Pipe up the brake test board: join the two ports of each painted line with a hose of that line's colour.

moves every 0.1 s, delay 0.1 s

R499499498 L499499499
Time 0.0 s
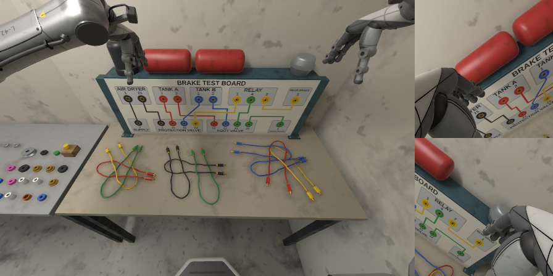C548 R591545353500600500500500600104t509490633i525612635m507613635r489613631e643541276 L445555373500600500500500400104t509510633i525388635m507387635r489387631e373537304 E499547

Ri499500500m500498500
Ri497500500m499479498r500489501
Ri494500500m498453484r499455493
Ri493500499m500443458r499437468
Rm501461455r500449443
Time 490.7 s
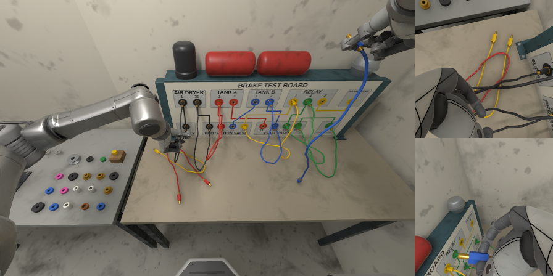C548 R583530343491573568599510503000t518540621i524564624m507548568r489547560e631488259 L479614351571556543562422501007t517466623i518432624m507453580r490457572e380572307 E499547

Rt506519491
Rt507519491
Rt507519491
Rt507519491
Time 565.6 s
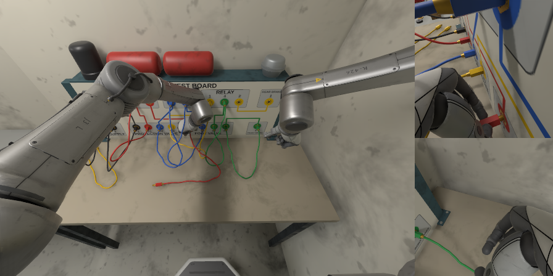C548 R564613351465583544592539500010t517532622i518569624m507547580r489543571e619514301 L478650402518590541598480501000t518461623i519438624m507451568r489453561e448549331 E499547

L497497515t505465479
L497498512t505465479
L497498509t505465479
L497498503t505465479
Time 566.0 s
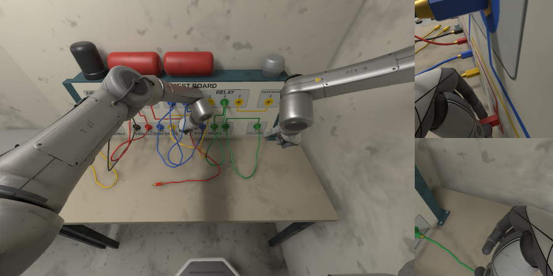C548 R564613352465583544592539500010t517532622i518569624m507547580r489543571e619514302 L478650405518590540598480501000t518461623i519438624m507451568r489453561e449552332 E499547

L497498500t503477490i505522487
L497498499t501496499i501504499
Lt500501500i500499500
L498498500
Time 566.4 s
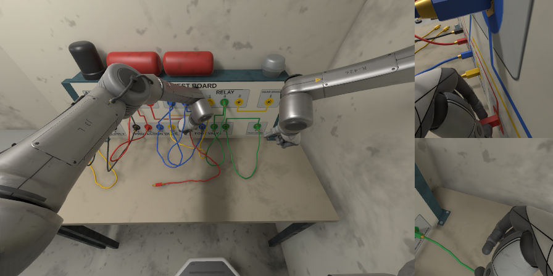C548 R564614351465583544592539500010t517532622i518569624m507547580r489543571e619514301 L478650403518590541598480501001t518462623i519438624m507451568r489453561e448550331 E499547

Li500498500
Lt500501500
Lt499504500i499496500
Lt499506499i499494500m500501505r500502504
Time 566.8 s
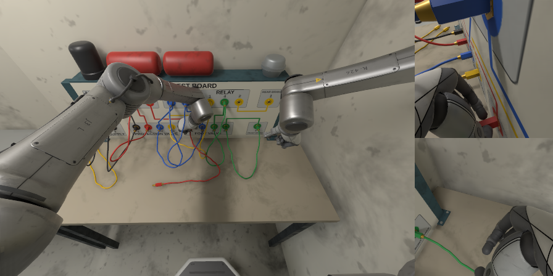C548 R564613351465583544592539500010t517532622i518569624m507547580r489543571e619514300 L478650403517589541598480501005t517464623i519435624m507451568r489453561e448549331 E499547

Lm500501506r500503507
Lt500502500m500500506r500503507
Lm500500506r500501506
Lt500499500m500501505
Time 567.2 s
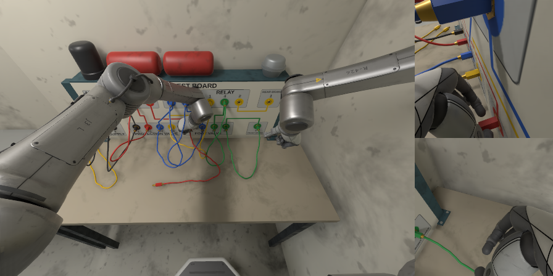C548 R564613351465583544592539500010t517532622i518569624m507547580r489543571e619514300 L478650403517589541598480501012t516469623i518430624m507452576r489457569e448549331 E499547

Lm500500502r500500502
Lm500500502r500500501
Lm500500502
L498495496
L497487491
L500478483
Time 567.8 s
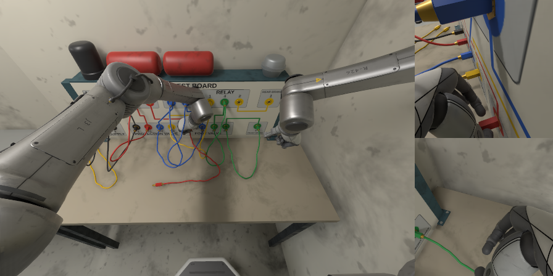C548 R564613351465583544592539500010t517532622i518569624m507547580r489543571e619514300 L477649403517589541598480501010t517468622i518430624m507453580r489457571e448549331 E499547

L509470474
L519465467
L523464464500500498500e505463496
L523464462500500497500
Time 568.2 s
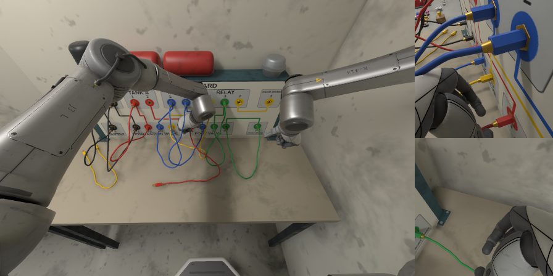C548 R564613351465583544592539500010t517532622i518569624m507547580r489543571e620514300 L482637392518589542598480501010t517468622i518430624m507453580r489457571e447531330 E499547

L521464462499500495500
L518464461499500494500
L514464459499499493500
L509465458499499492500
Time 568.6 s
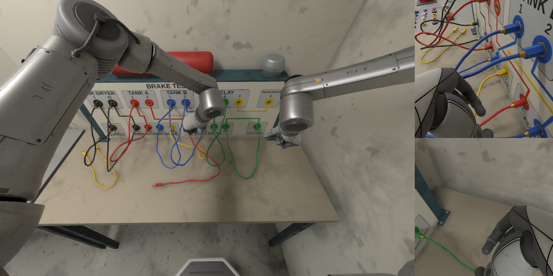C548 R563614351465583544592539500010t517532622i518569624m507547580r489543571e619514300 L490622376524587542596473501010t517468622i518430624m507453580r489457571e444516327 E499547

L503465457499500490500
L492468457500500488500
L477475459500500486500
L462483465500500485500
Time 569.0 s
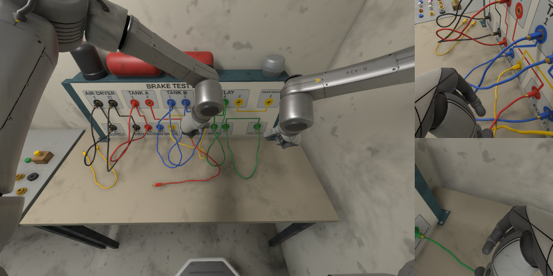C548 R563614351465583544592539500010t517532622i518569624m507547580r489543571e619514300 L491610362535584542592461501010t517468622i518430624m507453580r489457571e435506323 E499547

L451493474499500485500e428493478
L445502483499500485500e425503475
L444509490500500485500e425512472
L445513495501500485500e427519468
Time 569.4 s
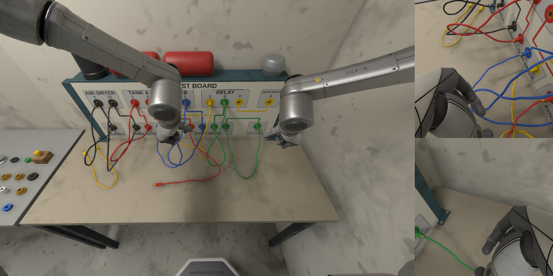C548 R564613351465583544592539500010t517532622i518569624m507547580r489543571e619514301 L474606351552575542582443501010t517468622i518430624m507453580r489457571e407501315 E499547

L446516498501500485500e431524463
L451515500501500486500e442525463
L465511501502500488500e460519471
L481506501502500492500
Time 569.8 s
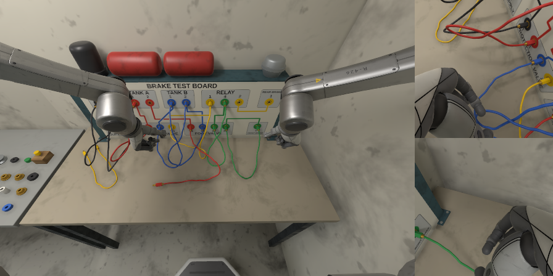C548 R564613351465583544592539500010t517532622i518569624m507547580r489543571e620514300 L452612351567560543566425501010t517468622i518430624m507453580r489457571e375511297 E499547

L493503500
hold
hold
hold
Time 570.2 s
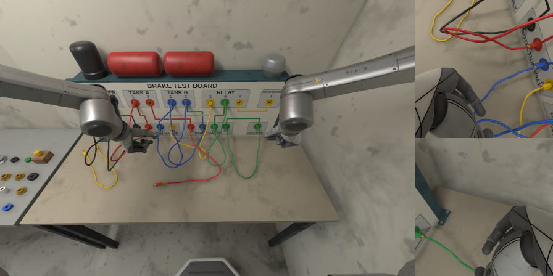C548 R564613351465583544592539500010t517532622i518569624m507547580r489543571e620514301 L448614351570556544562422499010t517468622i518430624m507453580r489457571e373512295 E499547

hold
hold
L502499498
hold
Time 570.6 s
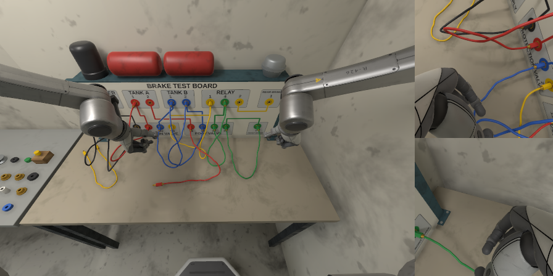C548 R564613351465583544592539500010t517532622i518569624m507547580r489543571e620514301 L448614351570556544562422500010t517468622i518430624m507453580r489457571e373512296 E499547

hold
hold
hold
B500502500
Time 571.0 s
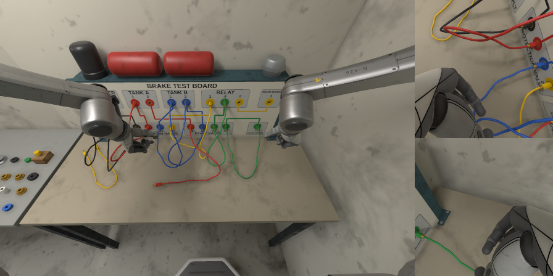C548 R564613351465583544592539500010t517532622i518569624m507547580r489543571e620514301 L449614351570556544563422500010t517468622i518430624m507453580r489457571e373512296 E499547

B500508500
B500520500
L498500499500500499500 B500532499
B500543499
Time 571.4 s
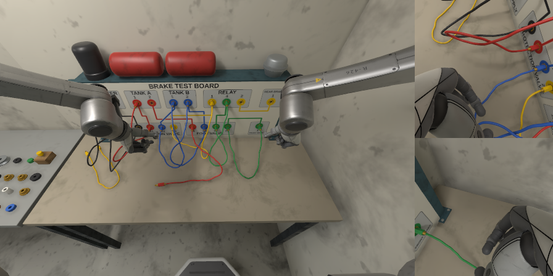C548 R563614351465583544592539500010t517532622i518569624m507547580r489543571e617514301 L448613351570556544563422500010t517468622i518430624m507453580r489457571e370512296 E499547

B499552500
B499560500
B500565500
B500568499
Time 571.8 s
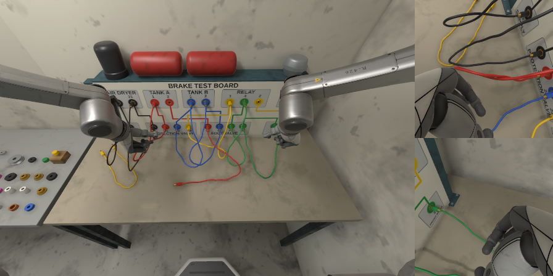C548 R564613351465583544592539500010t517532622i518569624m507547580r489543571e620514301 L449614351571556544562422500010t517468622i518430624m507453580r489457571e373513296 E499547

B500569499
B499567499
B499562500
B499556500
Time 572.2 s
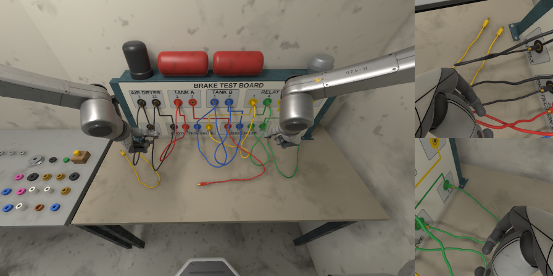C548 R564613351465583544592539500010t517532622i518569624m507547580r489543571e621514300 L449614351571555544562421500010t517468622i518430624m507453580r489457571e374512296 E499547

B500548500
B500538500
B500527500
B500515500
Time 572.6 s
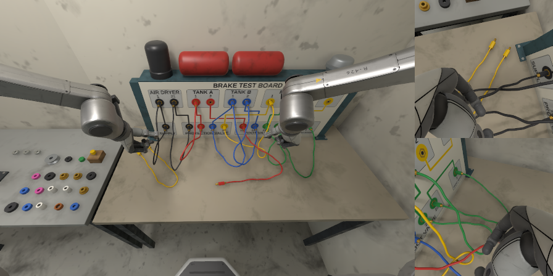C548 R565613351466583544592538500010t517532622i518569624m507547580r489543571e622514300 L450614351571555544562421500010t517468622i518430624m507453580r489457571e375512296 E499547

hold
hold
hold
hold
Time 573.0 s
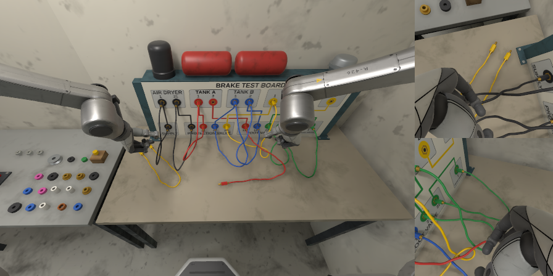C548 R564614351465583544592539500010t517532622i518569624m507547580r489543571e619514300 L449613351571556544562422499010t517468622i518430624m507453580r489457571e373512296 E499547

hold
R497500498501497499500t500499500i500501500
R497501498501492498500
R496503497501487497500
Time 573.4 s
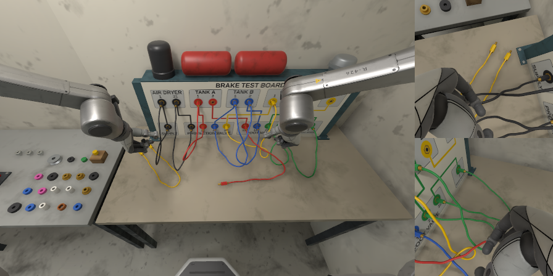C548 R563614351464583542593537505011t517531622i518570624m507547580r489543571e620514301 L449614351571556544562421500010t517468622i518430624m507453580r489457571e373513296 E499547

R494505496502484497500
R492507494503482496500
R490508494503481496500
R487509493503481496500
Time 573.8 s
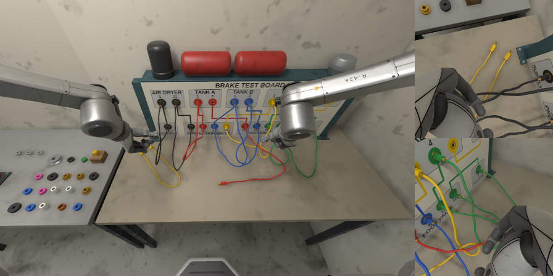C548 R560616350460584536591533525011t516531622i518571624m507547580r489543571e620515301 L449614351571556544562422500010t517468622i518430624m507453580r489457571e373513296 E499547

R486511493504482497500e493505508
R485513492504482497500
R484514492504482497500
R483515491504482498500
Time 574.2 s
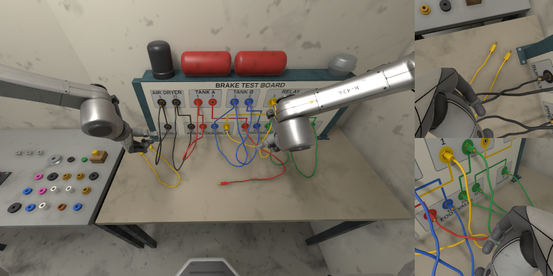C548 R554621347455585529582526550011t516531622i518571624m507547580r489543571e618516304 L449614351571556544562422500010t517468622i518430624m507453580r489457571e373512296 E499547

R482516491505482498500
R482517491505481498500
R482518491505481499500
R482519490505482499500e494518510
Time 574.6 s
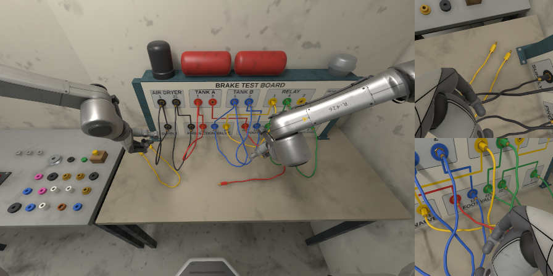C548 R546629344451584522567520572011t516531622i518571624m507547580r489543571e616522308 L449614351571556544562422500010t517468622i518430624m507453580r489457571e373512296 E499547

R483520490505482499500e493518510
R483521491505482500500e494519509
R482522491505482500500e503527504
R482523490505481501500e521549490
